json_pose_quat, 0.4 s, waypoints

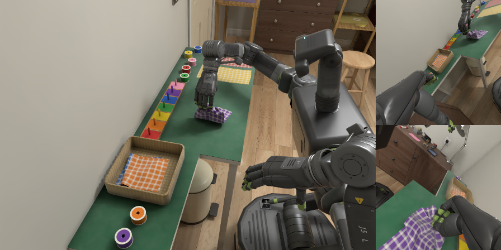R 443 -168 926, 0 0 -100, 17 98 0, 0, tips 18 39 125, 21 53 124, 4 51 122, -13 60 122, -27 62 109. L 287 335 1083, 0 0 -100, -86 52 0, 96, tips 15 12 123, 21 -106 124, 4 -106 125, -13 -107 122, -28 -104 102. Base. Camera 446 702 1598, 7 -74 -67, -100 -9 -1
{"right": {"position": [0.443, -0.168, 0.926], "rotation": [0.001, -0.088, -0.996, -0.001], "gripper": 0.000, "thumb": [0.018, 0.039, 0.125], "index": [0.021, 0.053, 0.124], "middle": [0.004, 0.051, 0.122], "ring": [-0.013, 0.060, 0.122], "little": [-0.027, 0.062, 0.109]}, "left": {"position": [0.287, 0.335, 1.083], "rotation": [0.002, 0.492, -0.871, 0.001], "gripper": 0.096, "thumb": [0.015, 0.012, 0.123], "index": [0.021, -0.106, 0.124], "middle": [0.004, -0.106, 0.125], "ring": [-0.013, -0.107, 0.122], "little": [-0.028, -0.104, 0.102]}, "base": [0.000, 0.000, 0.000]}

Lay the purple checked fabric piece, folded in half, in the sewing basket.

{"right": {"position": [0.448, -0.116, 0.880], "rotation": [0.003, -0.088, -0.996, 0.025], "thumb": [0.018, 0.043, 0.123], "index": [0.021, 0.050, 0.123], "middle": [0.004, 0.050, 0.122], "little": [-0.027, 0.063, 0.109]}}
